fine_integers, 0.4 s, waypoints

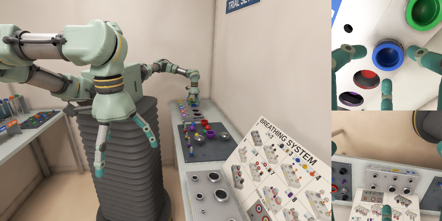R 330 -462 337, 0 0 -100, 0 100 0, 142, tips 0 -82 147, 71 41 147, -71 41 147. L 338 589 64, 0 0 -100, 10 99 0, 64, tips 0 40 146, 35 -20 146, -34 -20 146. Base. Camera 558 -761 583, -31 87 -39, 95 31 -5
32983,-46159,33694,-5,-31396,-20,14210,0,-8183,14668,7069,4080,14674,-7070,4080,14674,33774,58855,6358,-1573,-31351,5,6357,0,3982,14604,3459,-2000,14628,-3438,-1963,14612,0,0,0

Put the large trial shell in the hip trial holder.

33011,-46213,33665,-5,-31387,-33,14210,0,-8180,14669,7068,4079,14675,-7068,4079,14675,42047,45244,8923,-214,-31452,43,6569,0,4045,14598,3504,-2009,14621,-3504,-1997,14604,2,-15,-2
